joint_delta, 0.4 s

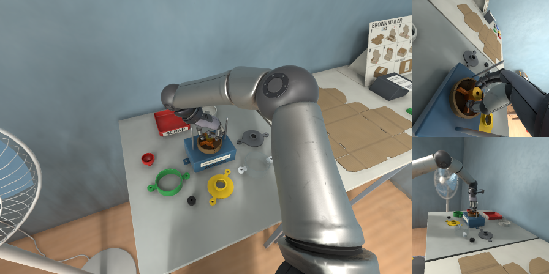R joints 121 21 37 80 -72 -92 146, 527 -210 98, -1 0 -100, -29 -96 0, 34, tips 13 16 104, 20 63 105, 5 63 105, -8 34 56. Torso joints 629. Base. Head -22 48. Camera 124 -31 581, 62 -26 -74, -38 -92 0

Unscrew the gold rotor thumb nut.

R506502499511498502508489t500505500i500494500m500495500r500500500 B500500500 E501500
